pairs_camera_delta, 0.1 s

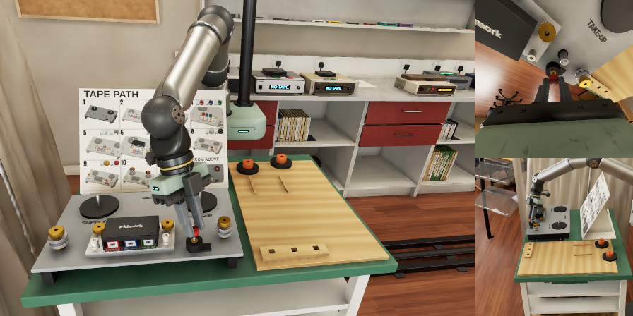R -86 137 613, 22 95 24, 63 -32 71, 19. Base. Camera 509, 5 -89 -45

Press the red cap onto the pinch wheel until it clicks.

position x=+0 y=+1 z=+0 grip=-9 | base forward=+0 left=+0 turn_left=+0.0
